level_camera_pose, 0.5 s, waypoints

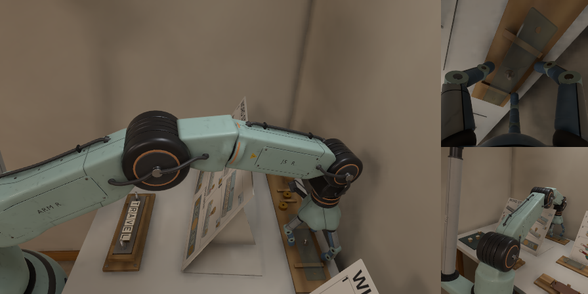R 231 587 428, -1 100 0, 100 0 3, 76, tips 0 -46 147, 40 23 147, -40 23 146. Base. Camera 618, 1 58 82, 100 -1 0
R558647357499600500600500503076t500500500i500500500m500500500 B500500500

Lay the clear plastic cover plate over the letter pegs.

R558648357500600500600500503055t500512500i490494500m510494500
